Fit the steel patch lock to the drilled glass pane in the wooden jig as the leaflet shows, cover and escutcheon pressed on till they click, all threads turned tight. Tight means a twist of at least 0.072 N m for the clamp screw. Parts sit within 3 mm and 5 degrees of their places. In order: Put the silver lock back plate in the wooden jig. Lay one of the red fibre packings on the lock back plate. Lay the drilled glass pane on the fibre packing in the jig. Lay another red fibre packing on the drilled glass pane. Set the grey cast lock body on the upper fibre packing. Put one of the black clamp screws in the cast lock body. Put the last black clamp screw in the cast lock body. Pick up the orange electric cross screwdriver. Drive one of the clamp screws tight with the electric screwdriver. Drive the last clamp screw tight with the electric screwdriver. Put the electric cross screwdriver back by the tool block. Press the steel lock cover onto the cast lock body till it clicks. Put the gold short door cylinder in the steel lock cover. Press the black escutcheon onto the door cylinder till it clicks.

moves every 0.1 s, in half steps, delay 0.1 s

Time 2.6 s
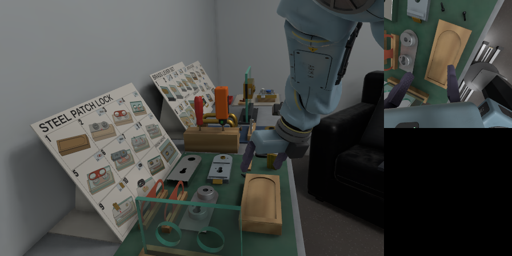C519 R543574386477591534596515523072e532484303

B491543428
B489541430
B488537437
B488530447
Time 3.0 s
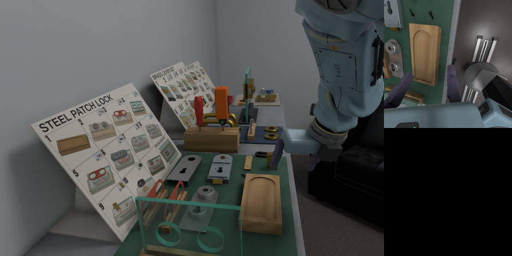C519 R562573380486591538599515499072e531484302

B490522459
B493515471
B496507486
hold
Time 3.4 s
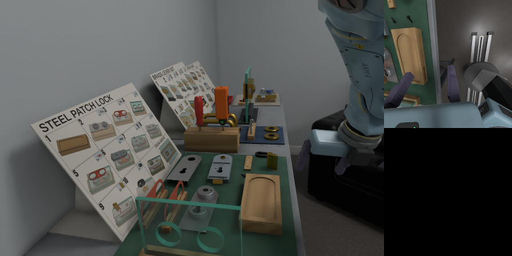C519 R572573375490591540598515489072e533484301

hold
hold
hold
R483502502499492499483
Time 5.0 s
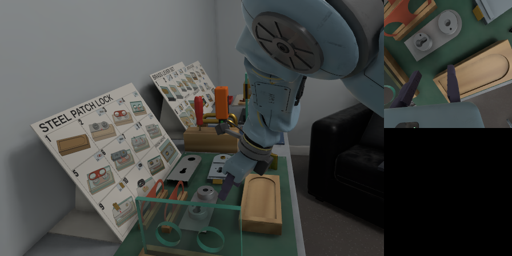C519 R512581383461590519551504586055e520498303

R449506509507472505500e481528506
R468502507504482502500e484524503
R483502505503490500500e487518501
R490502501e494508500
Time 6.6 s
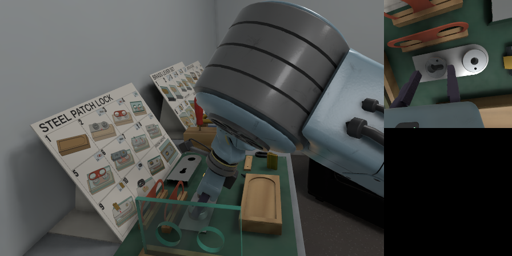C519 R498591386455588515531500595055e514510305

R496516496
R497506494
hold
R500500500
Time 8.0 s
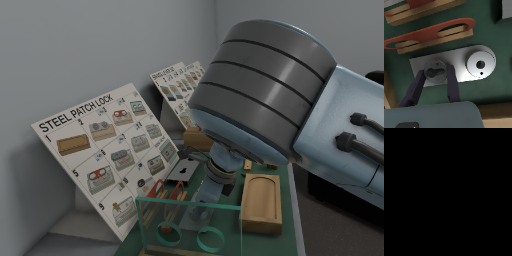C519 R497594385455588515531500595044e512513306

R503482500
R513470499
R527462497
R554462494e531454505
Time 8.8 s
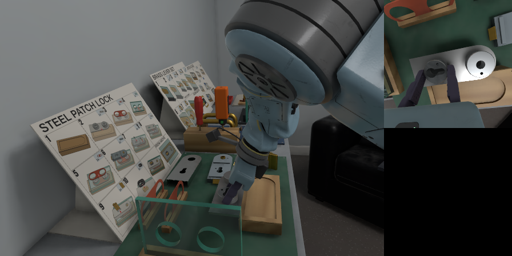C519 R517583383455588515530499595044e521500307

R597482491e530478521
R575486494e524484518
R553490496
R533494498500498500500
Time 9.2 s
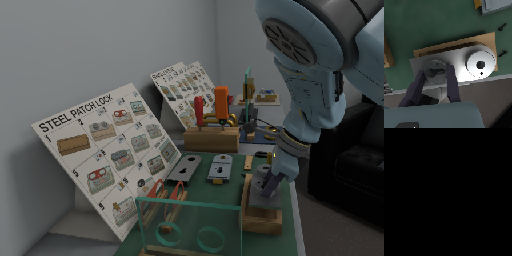C519 R536580382454588515530499595044e528494311

R520496498
R510496499
hold
R503498500
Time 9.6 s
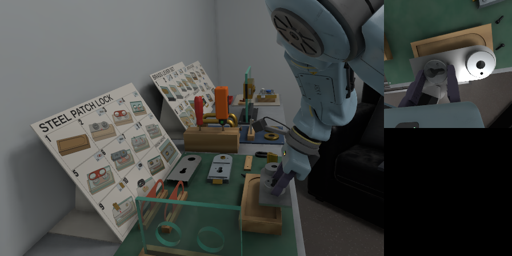C519 R540580382454588514529499596044e531493313

hold
hold
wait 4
R496502501
R488506505
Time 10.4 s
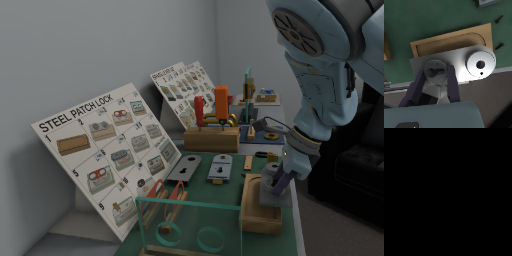C519 R540580382454588514529499596044e530493313

R478512506
R473518508
R475520509
R480518507
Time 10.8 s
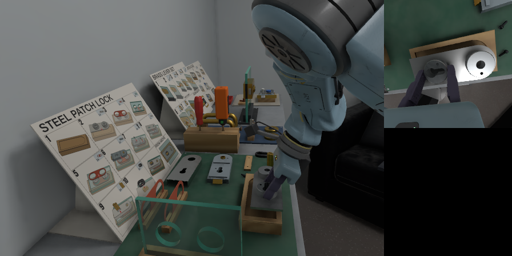C519 R535583383454588514529500596044e528496313

R489514502
R496514501
R500512500
R501510499
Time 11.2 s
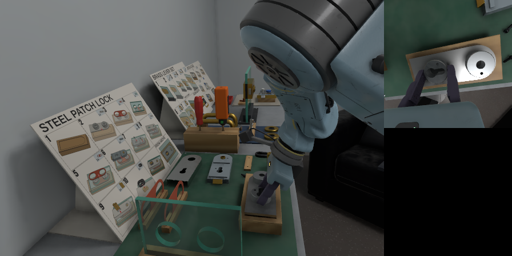C519 R533587384454588514529500596044e525499314

R500506500
hold
R500500500
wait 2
R500498500
hold
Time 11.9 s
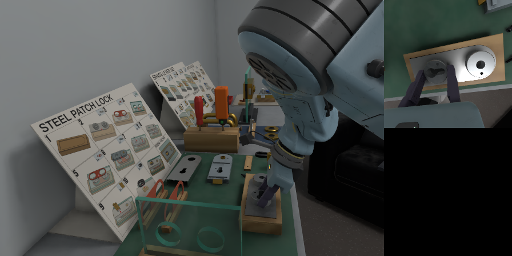C519 R533588384454588514529500596044e525500315

hold
hold
R500500500500500500512
hold
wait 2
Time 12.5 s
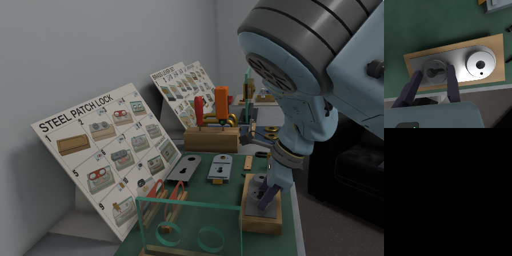C519 R533588384454588514529500596056e525501315

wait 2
R501500501
R501498501
R500488503
R500476503
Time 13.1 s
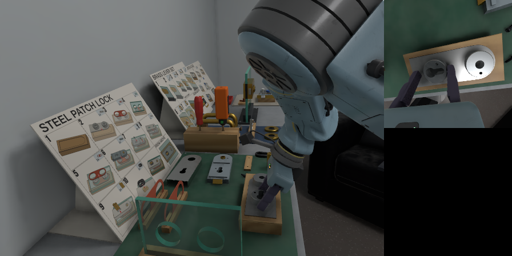C519 R533588384454588514529500596056e525500315

R501464501
R500454500
R500448500
R500448500501500499500
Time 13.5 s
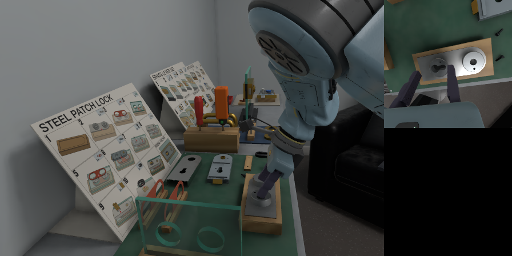C519 R533579384454588514529500596056e527496312

R501446499503496497500
R502444493506490497500e524462476
R506440492514478495500e531454469
R508434485522464491500e538448461
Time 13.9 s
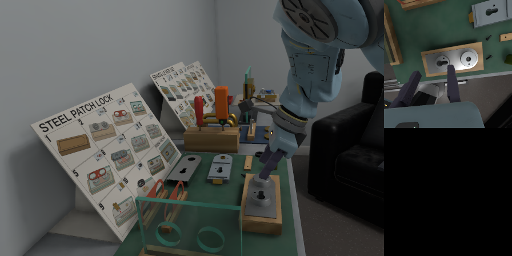C519 R534567384455588515523495597056e530489307

R511432479528452489500e544446453
R516428475532444485500e552442448
R517428474535440482500e560442444
R516428475535438482500e565446444
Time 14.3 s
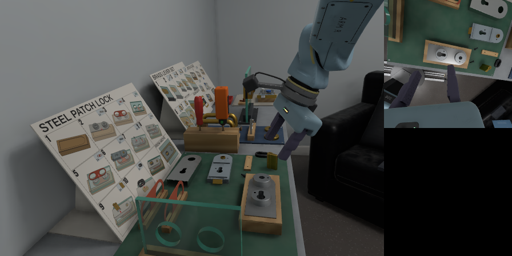C519 R537551379458589519485472595056e540477297

R514432477532442482500e567452448
R513438478528450483500
R509454484521462487500
R505470490515476492500
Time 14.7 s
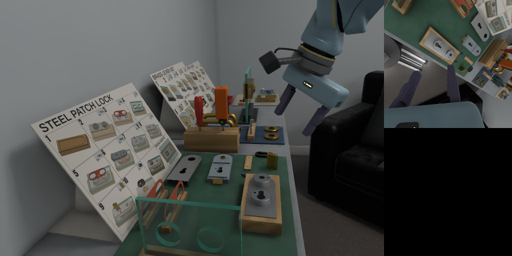C519 R540537374461589523445457572056e555466286

R503486497507488496500
hold
R500500500
hold
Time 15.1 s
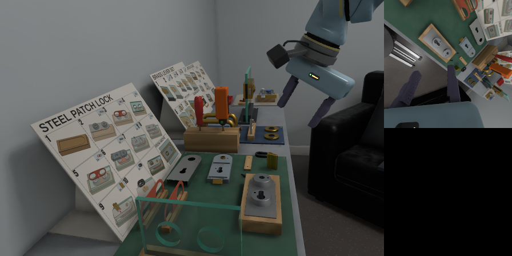C519 R541535373461589524438455565056e559464283

hold
hold
R499498499500498500500
R496494498501496499500
R496488498504494499500
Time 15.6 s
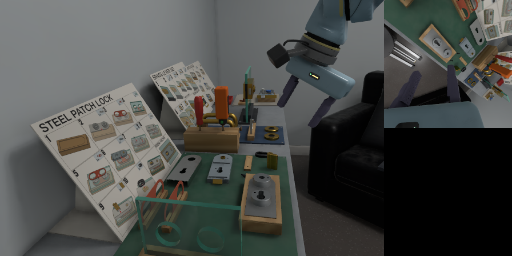C519 R541534373461589524438455564056e559464283

R495486497506490500500
R495482494506488500500
R492480494506486497500e509496489
R492476494509484498500e506496489
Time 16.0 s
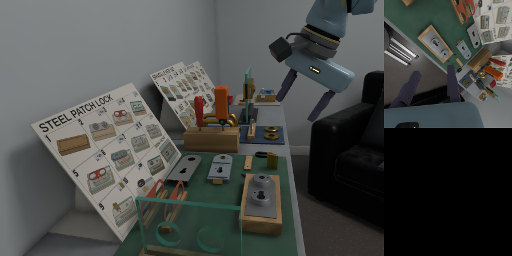C519 R540531372460588525433453557056e562463281

R489474494510480499500e513494488
R490470492510478499500e521492487
R492468491511478498500e523492487
R491466490511476498500e525492486
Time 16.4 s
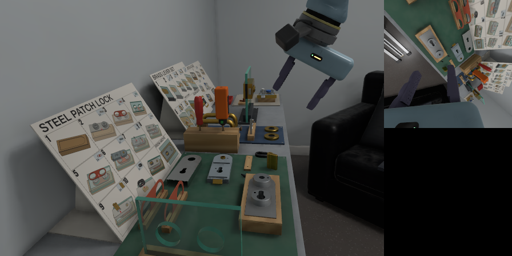C519 R538525370457587525425450543056e565462279

R491464490513472496500e528492489
R492464491514472498500e530490489
R493462490514472498500e532490490
R493462490516468497500e536492492
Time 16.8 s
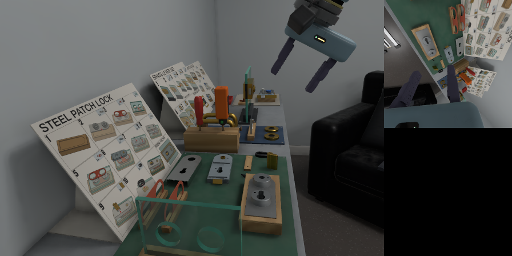C519 R536517368454585525417449521056e571460276

R495462491516466497500e539494495
R496462493517468498500e538494498
R499462493519466497500e540492499
R499464496519464497500
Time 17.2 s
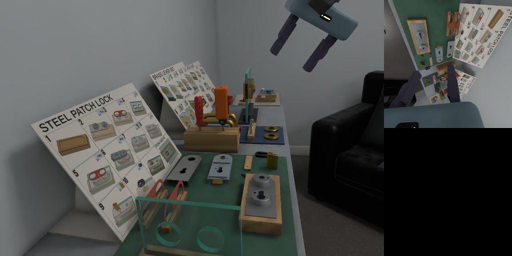C519 R535508366450583524414450493056e579458275

R500468497519464497500
R501470499519466497500
R500472500517464495500
R503476506517464495500e548500527
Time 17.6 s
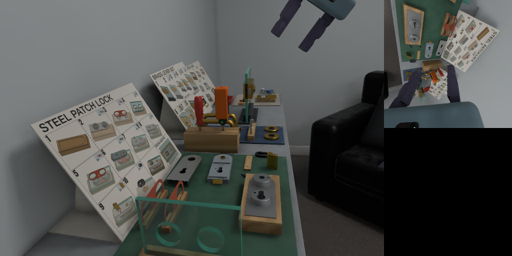C519 R535502366447582522418456464056e587457276

R507480510519464497500
R498484510520460495500
R501490516519462494500e533506537
R500496518517462495500e526508538
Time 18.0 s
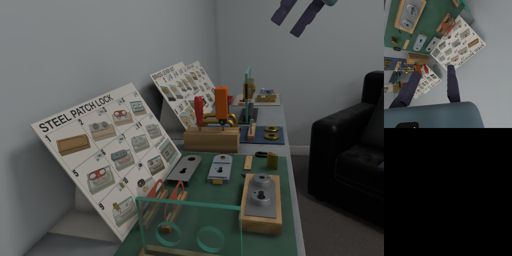C519 R536498368444581518431466436056e597457283

R492500518517462495500e522508542
R496504522517464495500e520510546
R494510527517464492500e517512549
R489516526517462492500e510516553
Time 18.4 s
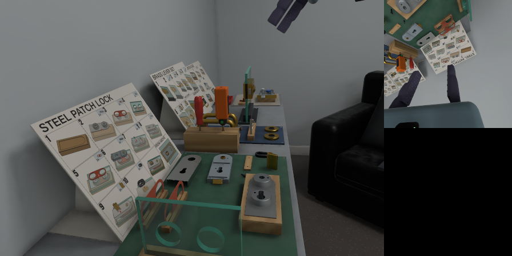C519 R535498373443581512451479415056e602459293

R484522527516462494500e503516554
R482528527515464492500e497518554
R479532527516464491500e491520553
R476538527515464489500e486522553
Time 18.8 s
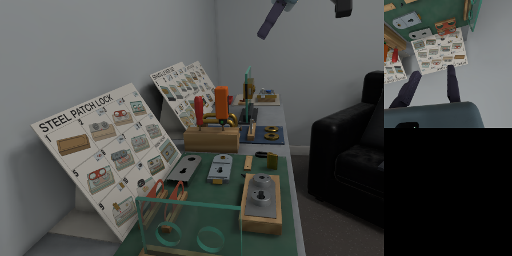C519 R531505380446584506481494402056e603464308

R473542527513462491500e480522556
R467546527513462491500e476524554
R465548524513464488500e470524551
R462550521513464488500e465526548
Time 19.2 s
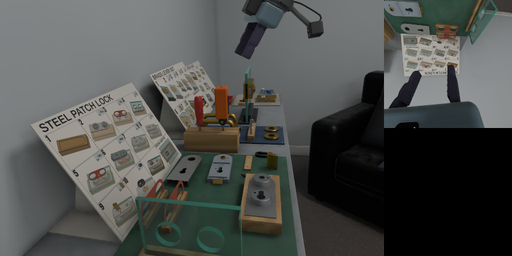C519 R525514385451587500506504400056e599468317

R459554518512464489500e461526543
R460554515511464488500e458528540
R460554512511464488500e455528537
R458558510511464488500e454528533
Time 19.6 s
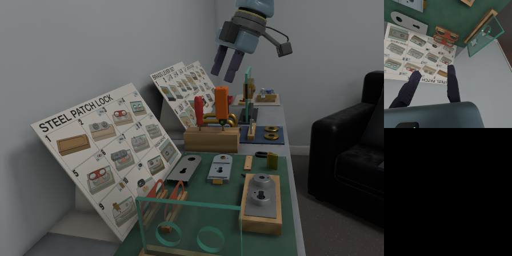C519 R516526388460592496534510407056e590474327

R457558506511466488500e452528530
R457554503511466488500e451528523
R459552502511466488500e449528521
R459552499509468486500e449526518
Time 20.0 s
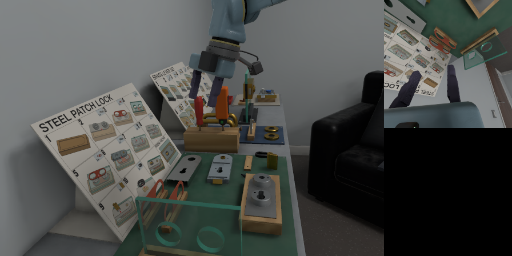C519 R506539389471595493559512420056e580481334

R462550497508470488500e451526514
R463548495506472489500e453526510
R465546494506472489500e454524509
R466542493506474489500e457522506
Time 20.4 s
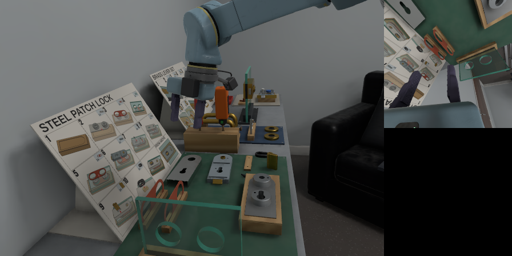C519 R498550389482598493577510437056e569487337

R469540493508474490500e459522502
R472538493508476490500e460522501
R474532491505478490500e463520501
R475530490503480492500e466518501
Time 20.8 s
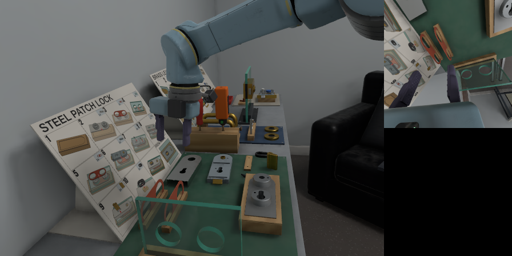C519 R490559386491600495589506455056e557493338

R481528493505484493500e472514498
R481524493505486493500
R483518493503486495500
R488516495503488495500
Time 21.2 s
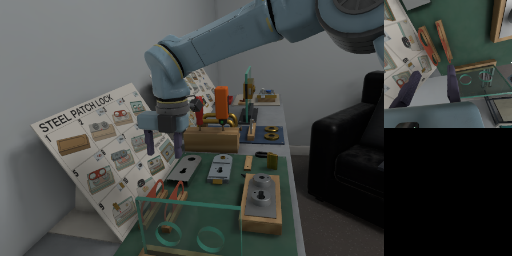C519 R486564385497600498594502465056e553495338

R490512495502492496500
R492510497500494497500
R496506498501496499500
hold
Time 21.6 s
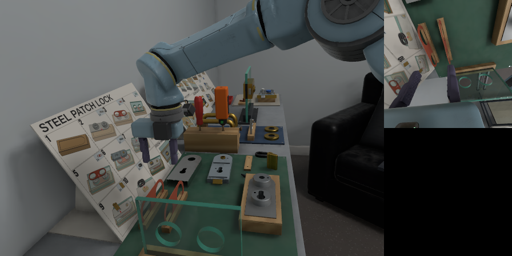C519 R484567384500600498596500471056e550498338

hold
hold
R500508500500500500460
R500518500500500500460
R500532500500500500460
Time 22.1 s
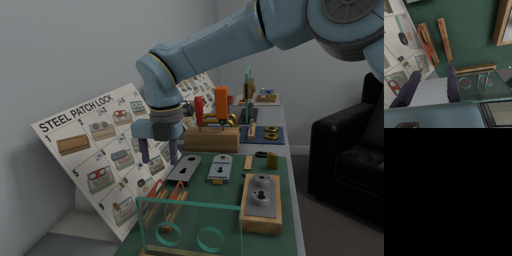C519 R484568384500600499596500471054e549498338

R499542501
R499550501
R500552503
R501548501503502500500
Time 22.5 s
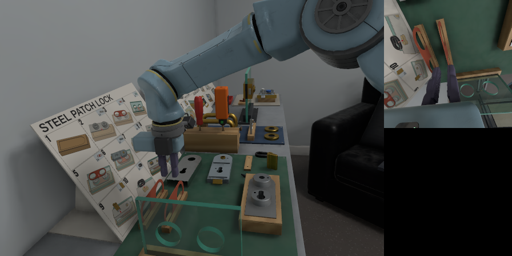C519 R484576384500600499596500471014e549501340

R500544500
R497536500
R497526503
R497516503
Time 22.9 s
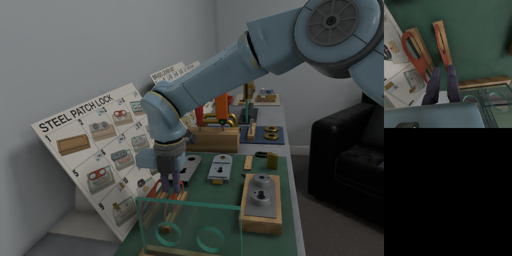C519 R484586384500600500595500470014e547504341

R496506501
R496502501
hold
hold
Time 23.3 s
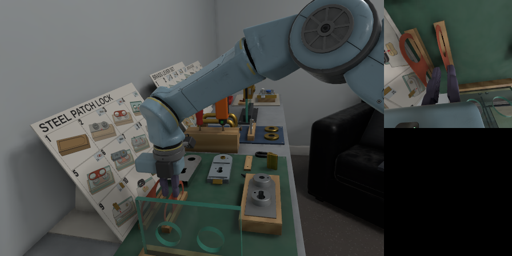C519 R483588385500600500596500470014e546506342

hold
R500500500500500500486
hold
hold
hold
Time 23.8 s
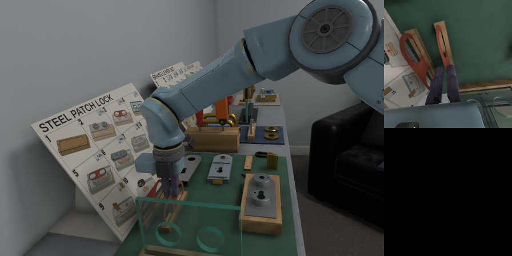C519 R483588385500600500596500470005e546506342

R500494500
R500486500
R503476500
R504466499500500503500
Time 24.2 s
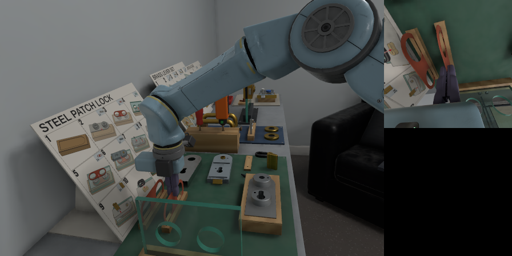C519 R483587385500600500596500470001e547505342

R514464501502500511500
R531472502507500523500
R547484501511500533500
R555494502512500540500e614452510
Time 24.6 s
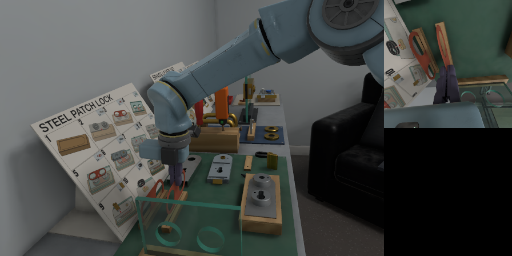C519 R487580385491600503595510471000e554498341

R557500500512500543500
R559502500513498547500
R561502499514498549500
R564502502514500549500
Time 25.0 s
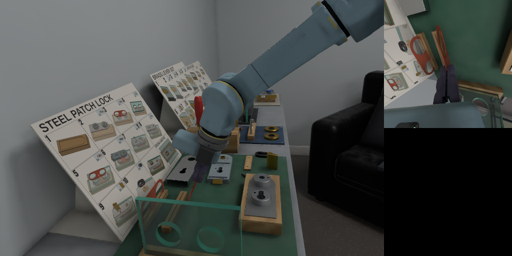C519 R499579385460591512587542474000e579489342

R565502504513500550500
R565502504513498550500
R571502504514498552500
R573500504517500555500e666604529
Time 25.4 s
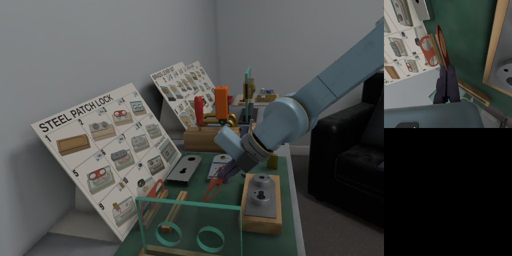C519 R513579386430568521565573480000e607494348

R578500503517500558500e663628517
R579500501517498560500e660650504
R575500500515498556500e639652491
R555500499512500540500e599632484
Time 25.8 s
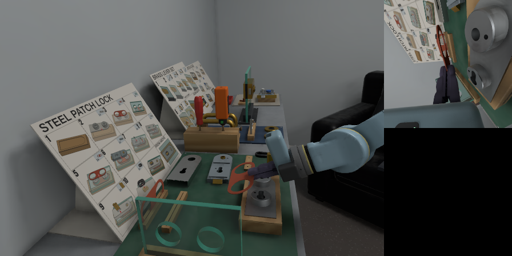C519 R532579386407525528524597492000e649527350

R537502499508500527500e568598482
R523504501505500517500e537566488
R513504502502500509500
R507502502501500504500
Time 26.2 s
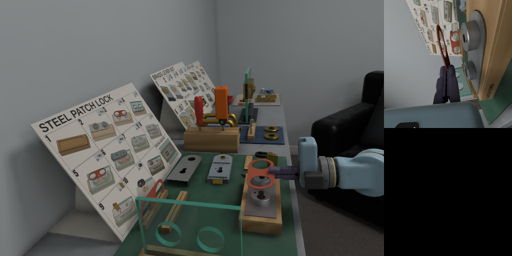C519 R539579386404506529506600498000e658540348

hold
hold
hold
R501500501501500501500
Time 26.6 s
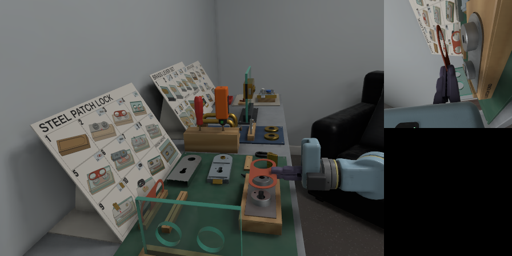C519 R540579386404504529504600498000e660543347

hold
hold
hold
hold
R499510499499500499500
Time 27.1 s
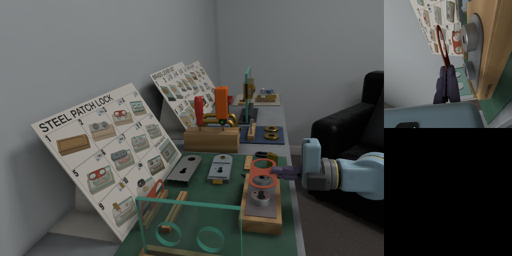C519 R541579386404503529503600499000e660544347

R497518500
R496526501499502499500
R496530501
R497526500
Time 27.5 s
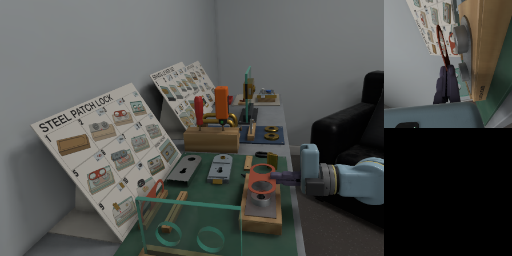C519 R540583386405505530504600498000e659545348

R500520500
R500516500
R500514500
R500510500
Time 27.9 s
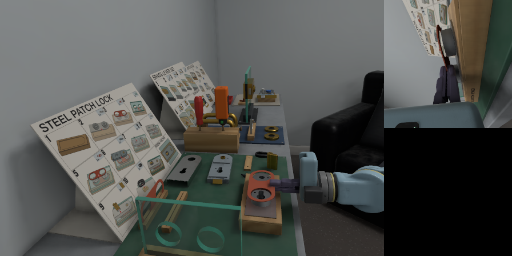C519 R540588386405505530504600498000e658548349

R500506500
hold
hold
hold
R500500500500500500517
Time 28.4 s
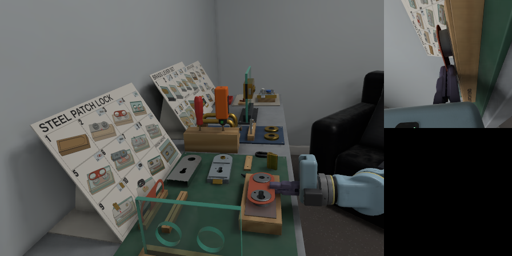C519 R540589386405505530504600498000e658549350

hold
hold
hold
hold
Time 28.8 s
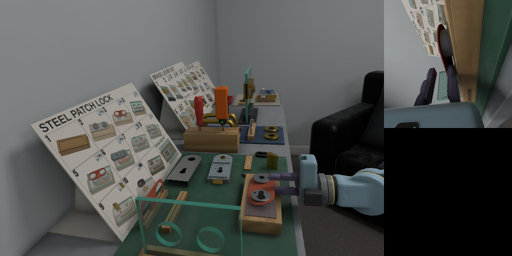C519 R540589386405505530504600498023e658549350

hold
R506500497
R514500495
R526500493
R532498490e531500475
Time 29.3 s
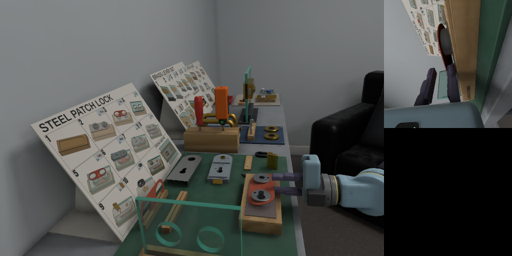C519 R543589385405505530504600498023e661549348

R529488487501500499500e528488475
R521476487505500493500e517466480
R494464481514498482500e486422496
R467458473521494470500e448376511
